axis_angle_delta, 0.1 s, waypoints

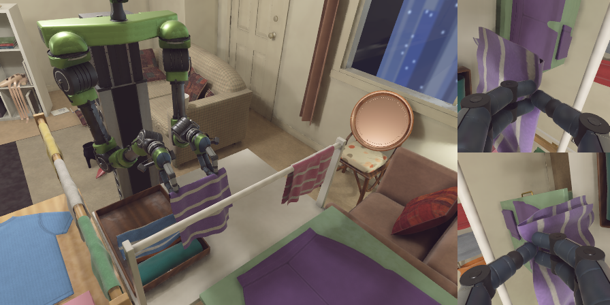R 657 -107 324, 84 -5 -54, -53 13 -84, 0, tips 0 -5 143, 12 6 145, -12 7 145. L 657 52 325, 84 -3 -54, 54 6 84, 0, tips 0 6 142, 12 -6 144, -12 -6 144. Base. Camera 1305 -412 1004, -63 51 -59, 60 80 5

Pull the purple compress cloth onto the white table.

right position: 0.2 0.3 -0.2; rotation: 0.55 -0.20 -0.81 0.4; gripper: 0.1; thumb: 0.0 1.5 -0.8; index: 0.0 -1.3 -0.6; middle: 0.0 -1.3 -0.6
left position: 0.3 0.3 -0.2; rotation: 0.18 -0.98 0.12 0.3; thumb: 0.0 -1.2 -0.6; index: 0.0 1.0 -0.5; middle: 0.0 1.0 -0.5
base: 0.0 0.0 0.0
